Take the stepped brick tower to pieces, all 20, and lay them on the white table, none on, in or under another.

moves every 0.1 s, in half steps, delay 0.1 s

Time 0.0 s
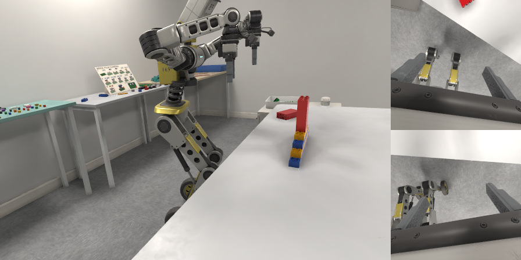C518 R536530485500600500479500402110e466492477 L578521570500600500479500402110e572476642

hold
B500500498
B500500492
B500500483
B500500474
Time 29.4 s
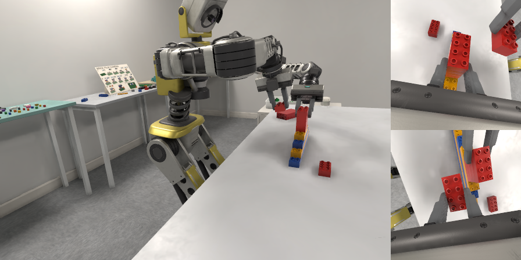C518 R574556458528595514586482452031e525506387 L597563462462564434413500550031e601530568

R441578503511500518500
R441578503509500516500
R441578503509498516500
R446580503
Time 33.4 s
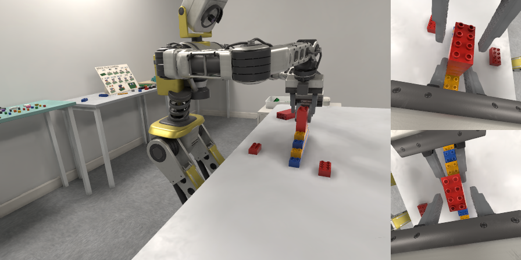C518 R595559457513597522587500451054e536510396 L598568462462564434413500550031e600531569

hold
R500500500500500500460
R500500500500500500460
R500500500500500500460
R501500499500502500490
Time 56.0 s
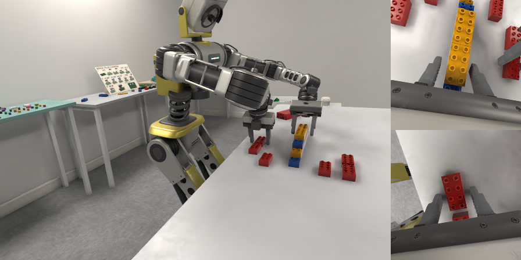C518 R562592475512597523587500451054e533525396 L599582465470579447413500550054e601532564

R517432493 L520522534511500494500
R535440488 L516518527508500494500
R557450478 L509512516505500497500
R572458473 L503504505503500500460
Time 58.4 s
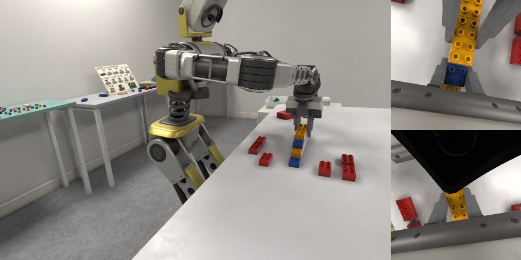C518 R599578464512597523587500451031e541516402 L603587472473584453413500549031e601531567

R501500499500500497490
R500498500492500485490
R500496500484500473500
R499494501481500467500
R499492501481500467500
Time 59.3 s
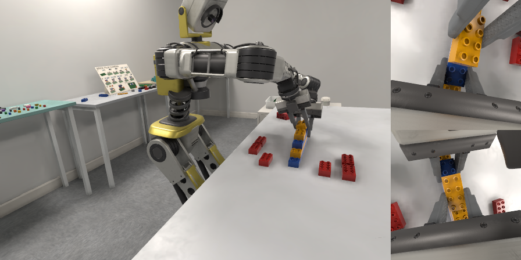C518 R598574464541591507582466454031e539510400 L603587472473584453413500550031e601531567

hold
hold
R519496488505500510500
R541490475509500516500
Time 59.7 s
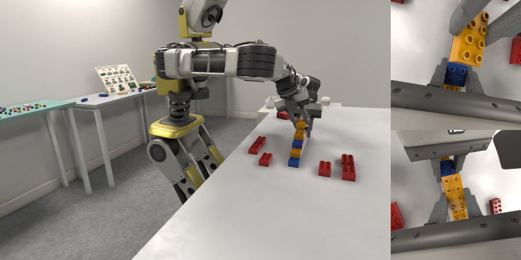C518 R598573465543590506582464454031e539510400 L603587472473584453413500550031e601531567

R557486460514500520500
R558490450513500522500
R534506434511500521500
R505526422511500521500
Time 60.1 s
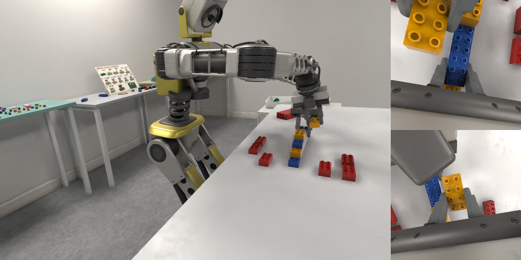C518 R609570457529595513586481452031e540510401 L603587472473584453413500550031e601531567

R484540416512500519500
R474544418511500518500
R473550422508500512500e470522473
R476554431
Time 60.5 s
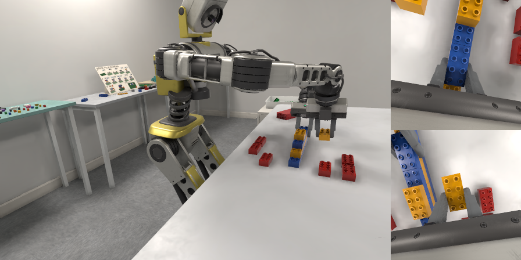C518 R607578440515596522587497451031e535516396 L603587472473584453413500550031e601531567

R486558455499500501500
R493556481
R498542496
R500524500
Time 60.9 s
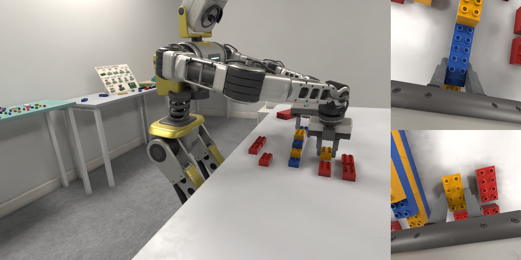C518 R604590430512597523587500451031e531521393 L603587472473584453413500550031e601531567

R501510499
R500504500500500500517 L500500500500500500523
R500502500
hold
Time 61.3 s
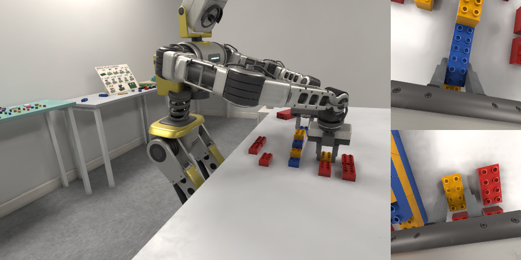C518 R604593430512597523587500451031e531523393 L603587472473584453413500550033e601531567

hold
R500494500500500500506 L497500495
R500468500 L480500466
R499438501 L464500436
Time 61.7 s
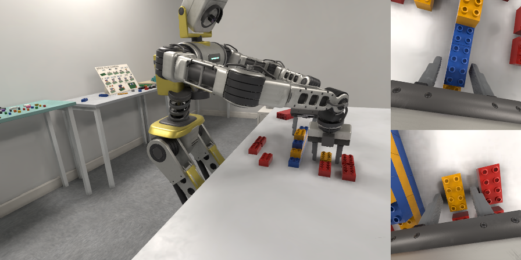C518 R604593430512597523587500451054e531523393 L603587471473584453413500550054e601531567

R495428509e497460489 L462498434
R486434522e494462489 L472498451
R475438540e491468489 L484500475
R466444553e494470492 L494500492500500500460
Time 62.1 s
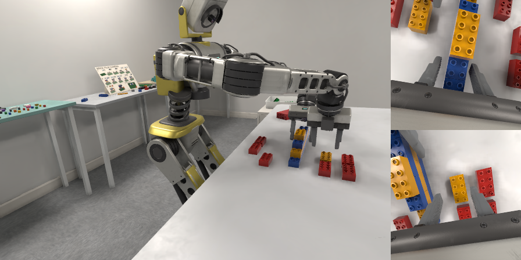C518 R603579432513597523587500451054e530516391 L596587459473584453413500550054e602533556

R463466563 L499500499500500500460
R460488566 L500500500500500500460
R465502557 L500500500500500500490
R473506543 L500500500500500500490
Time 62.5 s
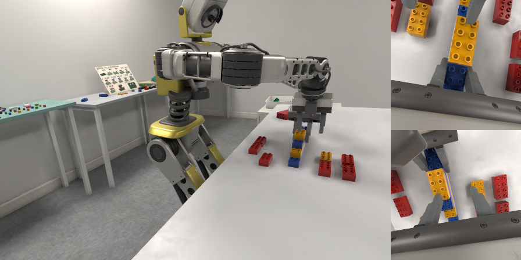C518 R595571444513597522587500451054e529512390 L595587458473584453413500550031e602533555

R486506525 L500500500500500500490
hold
R500502500
hold
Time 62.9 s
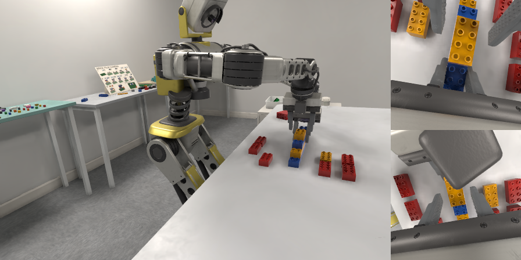C518 R591572450512597522587500451054e530512391 L595587458473584453413500550031e602533555

hold
hold
R500518500500502500500
R499534499
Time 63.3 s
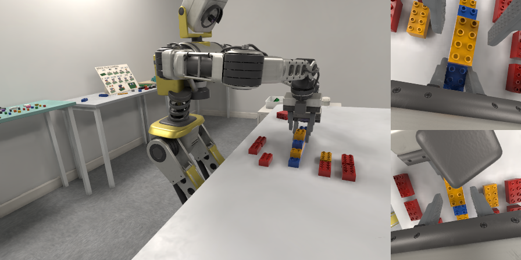C518 R591573450512597523587500451054e530512391 L595587458473584453413500550031e602533555

R499532499
R500516500
R500508500
hold
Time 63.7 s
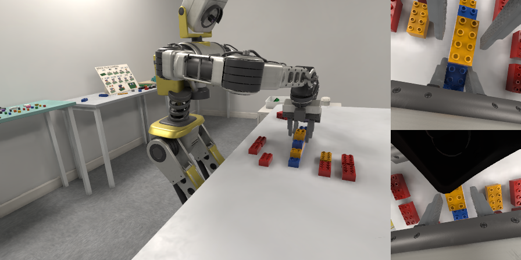C518 R591578450512597522587500451054e530515391 L595587458473584453413500550031e602533555

hold
R500498500500500500460
R500498500500500500460
R500500500500500500464
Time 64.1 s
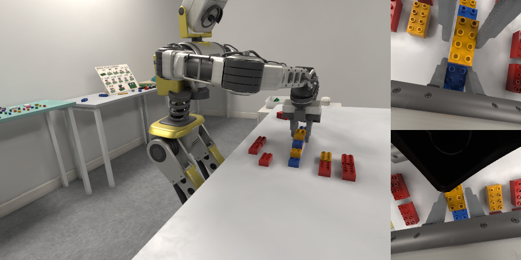C518 R591578450512597523587500451031e530515391 L595587458473584453413500550031e602533555

hold
R501498499500500497500
R500496500492500485500e493488493
R500496500484502473500
R499494501480500466500
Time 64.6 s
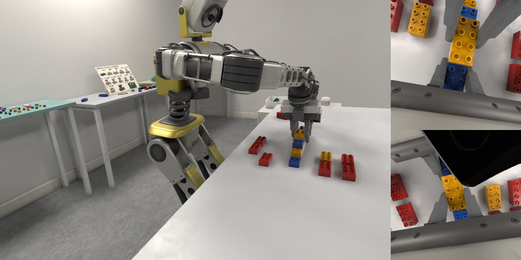C518 R591578450519596519587493451031e529515390 L595587458473584453413500550031e602533555

R500492500481500467500
R500478500484500473500 L500500500500500500500
R500466500489500479500
R501470501495500488500
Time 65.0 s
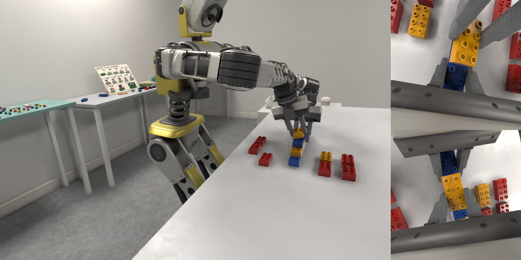C518 R590575450540591507582468453031e527513389 L595586458473584452413500550031e602533555

hold
R499500501
R499500501500500500500
hold
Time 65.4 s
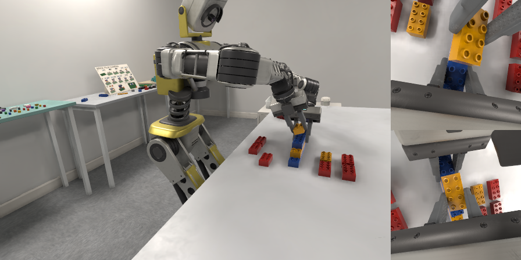C518 R590573450543590506581465453031e527511388 L595587458473584453413500550031e602533555

hold
R470500503506500511500 L500500500
R441502506513498525500e478488483
R421512505517498529500
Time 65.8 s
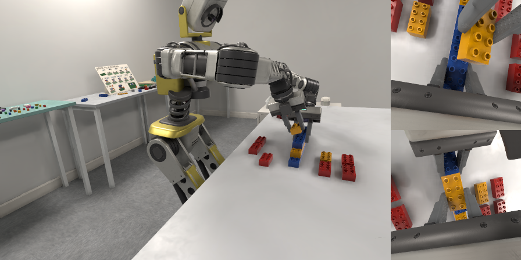C518 R586572451538592508583470452031e526511388 L595587458473584453413500550031e602533555

R412528505517498529500
R419552501516500530500
R438572498514500529500
R464572498509500516500
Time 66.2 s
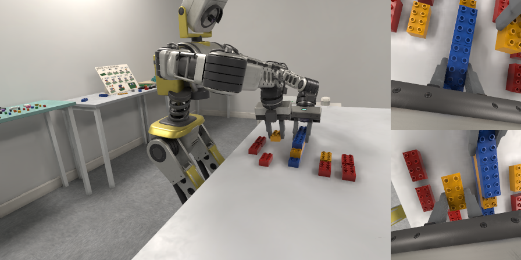C518 R569581451517597520587495451031e519513383 L595587458473584453413500550031e602533555

R483562498
R494542500
R500524500500500500500
R503510500
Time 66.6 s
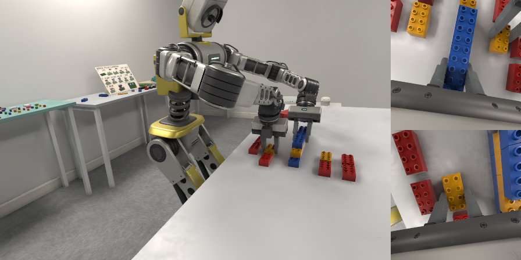C518 R565592451513597523587500451031e516520383 L595587458473584453413500550031e602533555

R500504500500500500517 L500500500500500500523
hold
hold
hold
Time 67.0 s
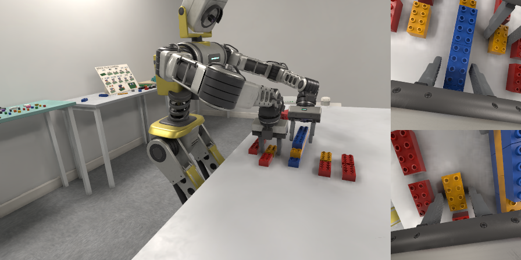C518 R566593451513597523587500451048e517521383 L595587458473584453413500550054e602533555

R500494500500500500506 L503502505
R500468500 L519508530e500492527
R503440503e503466497 L535514560
R519434514e520460504 L544516574
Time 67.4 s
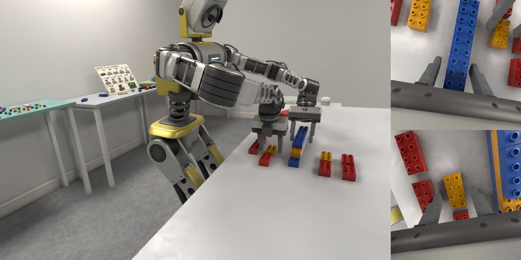C518 R566588451513597523587500451054e516520383 L598588462473584453413500550054e602533558

R537446528 L543516573
R556462545 L538514560
R573472557 L527510545
R580480560 L514508526
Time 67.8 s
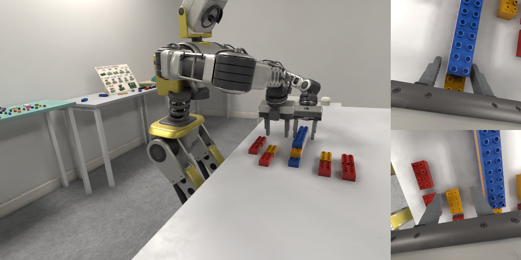C518 R575578458513597523587500451054e524514386 L606591477473584453413500550054e600532570

R581484559 L505502510500500500460
R583492545 L500500500500500500460
R585502530501502499500 L499500499500500500460
R575510515 L500500500500500500490
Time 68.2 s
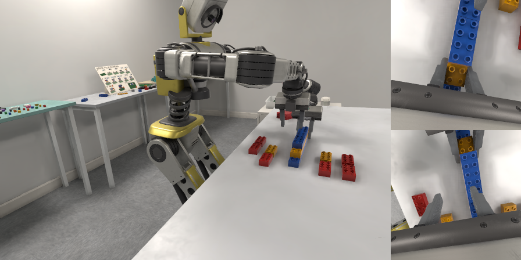C518 R593575469512597522587500451054e539514400 L607591479473584452413500550031e599532572

R557512505e526506537 L500500500500500500490
R531508501e514500520 L500500500500500500490
hold
hold
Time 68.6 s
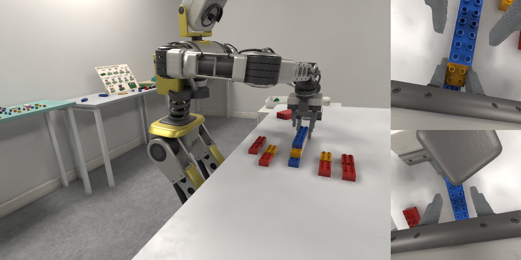C518 R603577471512597523587501450054e545515408 L607591479473584452413500550031e599531572

R500500497
hold
hold
hold
R500518500
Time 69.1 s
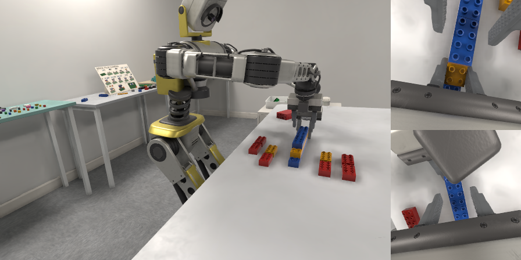C518 R603577471513596523587500450054e545515408 L607591479473584452413500550031e599531572

R500534500
R500532500
R500518500
R500508500
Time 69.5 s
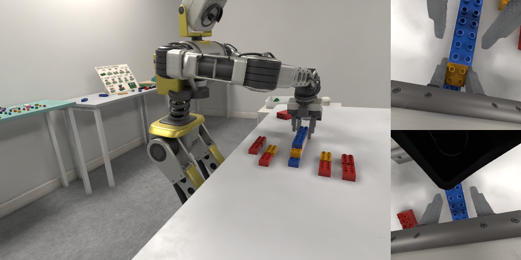C518 R603582471513597523587500450054e545518408 L607591479473584452413500550031e599531572

hold
hold
R500500500500500500460
R500500500500500500460
R500500500500500500460
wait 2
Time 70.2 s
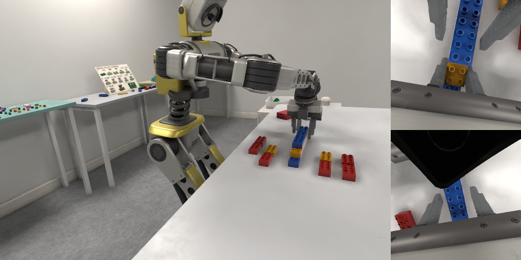C518 R603583471513596523587500450054e545518408 L607591479473584453413500550031e599531572

R500500500500500500464
R501498499499500499500
R500496500491500486500
R500494500484500473500
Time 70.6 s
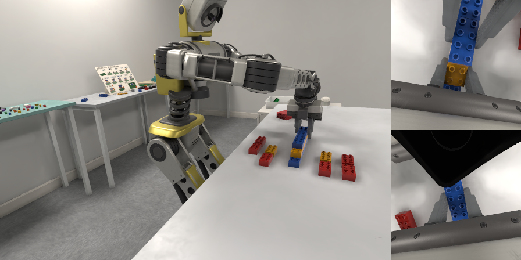C518 R603583471513597523587500450031e545518408 L607591479473584452413500550031e599531572

R499494501481500467500
R497492500481500467500
R497478500484500473500e504470501
R499466501488500481500e504468501 L500502500
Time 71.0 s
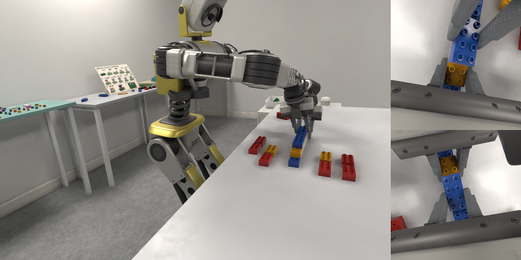C518 R602582471534593511584475452031e544515407 L607591479473584452413500550031e599531572

R499476501492500491500
hold
hold
hold
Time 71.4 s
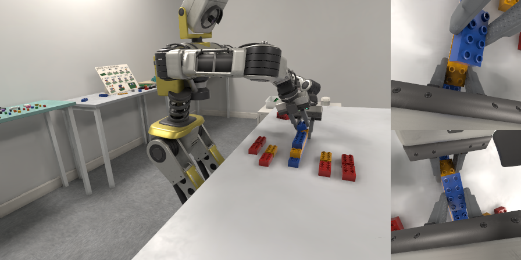C518 R602577471543590505581464453031e545511407 L607591479473584452413500550031e599532572

hold
R518496489506500508500
R540490476511498518500
R557486463513498522500
R564486455513500522500
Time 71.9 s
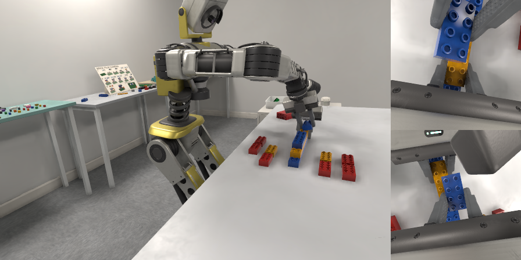C518 R607576468535593510584474453031e545511406 L607591479473584452413500550031e599532572

R559498443511500521500
R548512433512500519500
R540524425512500519500
R535532421511498518500
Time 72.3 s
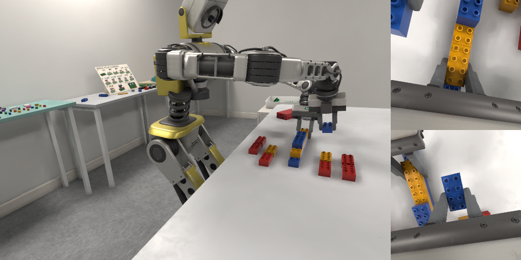C518 R619577455520596519587492451031e546514409 L607591479473584452413500550031e599532572

R532540424506498511500
R530546430502500504500
R519552455
R509552481
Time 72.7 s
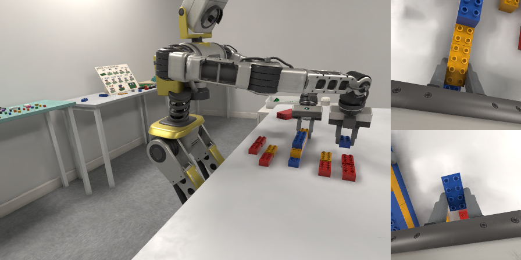C518 R626585440512596524587501451031e549521415 L607591479473584452413500550031e599532572

R504540496
R503524497
R501510499
R500504500500500500517 L500500500500500500523
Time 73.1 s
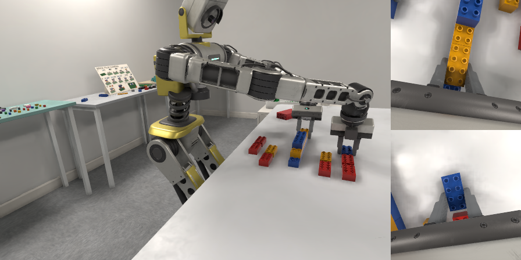C518 R627593439512596523587500451031e549525419 L607591479473584452413500550031e599532572

hold
hold
hold
R500494500500500500506 L497500495
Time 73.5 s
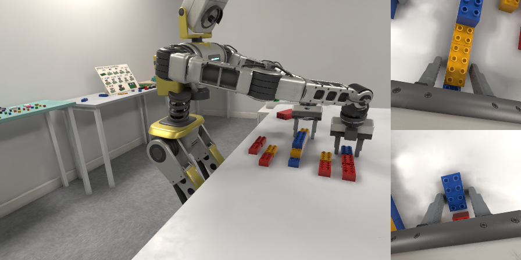C518 R626593439512597523587500451048e549526419 L607592479473584452413500550054e599532572

R500468500e499476489 L481500464
R499440501 L462500434
R485434508 L461500433
R467446516 L470500449
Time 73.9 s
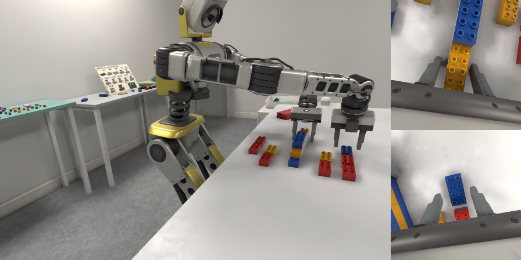C518 R626585440513596523587500451054e549521417 L602592470472584453413500550054e600533566

R448460529 L484498473
R434472538500502500500e467476444 L494500492500500500460
R427480543 L500500500500500500460
R425484543 L501500501500500500461
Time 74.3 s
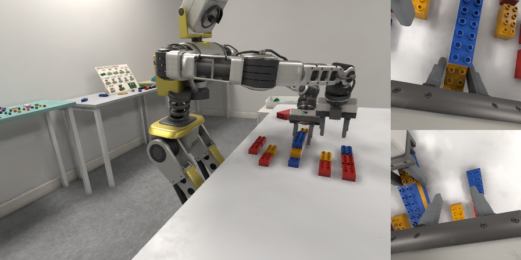C518 R614577446513597522587500450054e543516405 L599592465473584453413500550031e601535561

R426494541
R430504540
R443510535
R458510527
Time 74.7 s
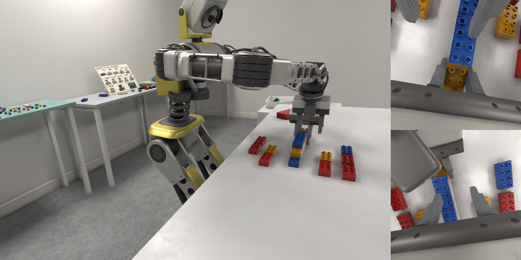C518 R599576454513597523587500450054e537514397 L599592465473584453413500550031e601535561

R477506514e496498496
Re500496500
R500502500
hold
